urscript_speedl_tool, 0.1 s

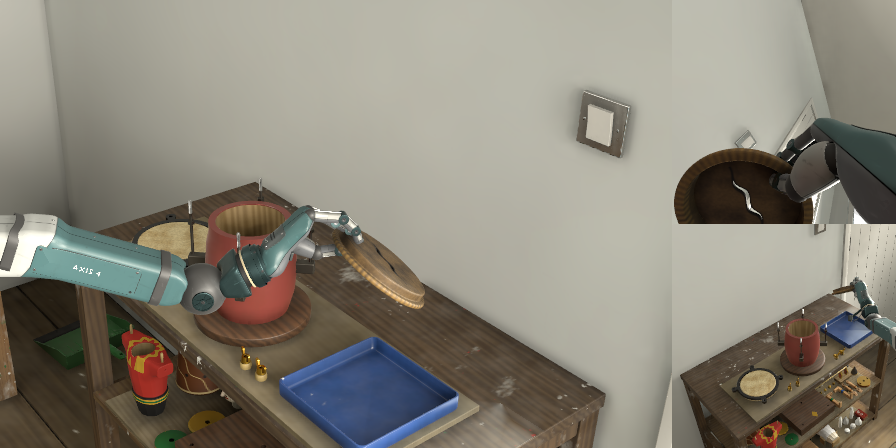R 39 711 1287, 95 25 17, 25 -97 4, 0, tips 14 37 123, 23 50 125, 6 52 124. Base. Camera 1029, 1 47 88, 100 -2 0

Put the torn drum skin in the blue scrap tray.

speedl(in_tool([0.004, -0.223, 0.069, 0.41, -0.03, -0.03]), a=5)
rq_move(255)
set_thumb([0.000, 0.000, 0.000])
set_index([0.000, 0.000, 0.000])
set_middle([-0.003, 0.016, 0.004])
set_base([0.000, 0.000, 0.00])
